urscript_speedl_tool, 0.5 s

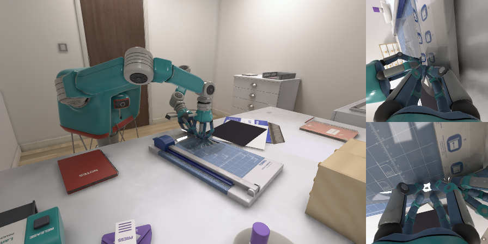R 93 345 778, 0 100 0, 32 0 95, 21, tips 0 -17 123, 17 0 123, 0 17 123, -17 0 123. L 48 341 818, 37 53 -76, -80 60 3, 0, tips 0 3 121, 5 0 126, 0 -8 127, -5 0 123. Camera 376, 0 34 94, 100 -1 0

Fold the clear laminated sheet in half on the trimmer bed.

speedl(in_tool([0.042, -0.070, -0.037, 0.01, 0.00, -0.15]), a=5) # right
rq_move(187) # right
set_thumb([0.000, -0.004, 0.000]) # right
set_index([-0.001, 0.000, 0.000]) # right
set_middle([0.000, -0.004, -0.002]) # right
set_ring([0.001, 0.000, 0.000]) # right
speedl(in_tool([0.000, 0.000, 0.000, 0.00, 0.00, 0.00]), a=5) # left
rq_move(255) # left
set_thumb([0.000, 0.000, 0.000]) # left
set_index([0.000, 0.000, 0.000]) # left
set_middle([0.000, 0.000, 0.000]) # left
set_ring([0.000, 0.000, 0.000]) # left
